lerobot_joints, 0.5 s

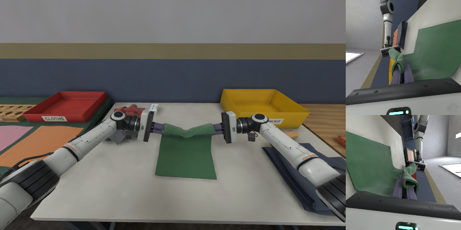R joints 53 31 -45 52 128 -79 -163, 582 -105 111, 2 97 -23, 30 21 93, 8. L joints 59 20 -58 51 132 -68 -162, 583 -19 111, -3 -97 -23, -29 23 -93, 6. Torso joints 344. Base. Head 0 36. Camera 158 0 510, 81 0 -58, 0 -100 0
{"right_j1.pos": 53.3, "right_j2.pos": 30.8, "right_j3.pos": -44.9, "right_j4.pos": 51.7, "right_j5.pos": 128.4, "right_j6.pos": -79.3, "right_j7.pos": -162.6, "right_grip.pos": 6, "left_j1.pos": 58.9, "left_j2.pos": 20.4, "left_j3.pos": -57.7, "left_j4.pos": 50.5, "left_j5.pos": 132.3, "left_j6.pos": -68.3, "left_j7.pos": -161.7, "left_grip.pos": 5, "t1.pos": 344.2, "forward.pos": 0.0, "left.pos": 0.0, "turn_left.pos": 0.0, "pan.pos": 0.1, "tilt.pos": 35.6}

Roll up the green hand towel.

{"right_j1.pos": 58.3, "right_j2.pos": 23.8, "right_j3.pos": -47.4, "right_j4.pos": 34.9, "right_j5.pos": 124.6, "right_j6.pos": -82.9, "right_j7.pos": -163.7, "right_grip.pos": 6, "left_j1.pos": 63.1, "left_j2.pos": 11.3, "left_j3.pos": -58.9, "left_j4.pos": 29.9, "left_j5.pos": 130.2, "left_j6.pos": -74.5, "left_j7.pos": -163.5, "left_grip.pos": 4, "t1.pos": 344.2, "forward.pos": -0.1, "left.pos": 0.0, "turn_left.pos": 0.0, "pan.pos": 0.0, "tilt.pos": 35.6}
